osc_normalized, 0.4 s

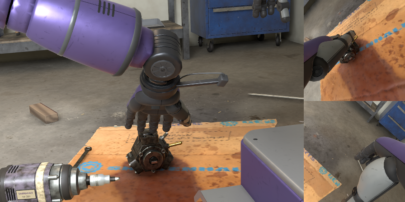R 878 -142 458, 0 0 -100, 100 0 0, 168, tips 26 -19 216, 37 183 218, 7 183 219, -22 184 213, -49 181 180. L 540 308 130, -6 8 -99, -99 9 7, 52, tips 97 -182 130, 47 -251 169, 7 -269 178, -31 -253 170, -70 -215 149. Camera -415 474 598, 95 -14 -30, -16 -98 -6

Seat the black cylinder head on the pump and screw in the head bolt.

[-0.001, 0.000, 0.001, 0.000, 0.000, 0.000, -1.00, 0.000, 0.000, 0.000, 0.000, 0.000, 0.000, 0.000, 0.000, 0.000, 0.000, 0.000, 0.000, 0.000, 0.000, 0.000, 0.041, -0.077, 0.001, 0.000, 0.000, 0.000, 0.39, 0.000, 0.000, 0.000, 0.000, 0.000, 0.000, 0.000, 0.000, 0.000, 0.000, 0.000, 0.000, 0.000, 0.000, 0.000]
